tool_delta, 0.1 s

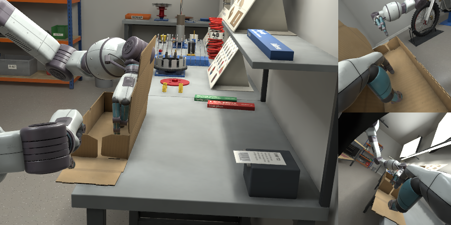R -211 399 988, 6 77 64, 5 -64 77, 27, tips 21 25 153, 22 90 155, 9 54 93. L -138 458 1335, -10 100 0, 5 0 100, 45, tips 21 -13 153, 21 -102 155, 8 -54 93. Base. Camera 1221, 1 29 96, 100 -4 0

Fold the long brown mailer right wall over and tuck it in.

R520490480496502500499t500500500i500500500m499500500 L499501514501502500497t502497500i500500499m500500500 B500500500
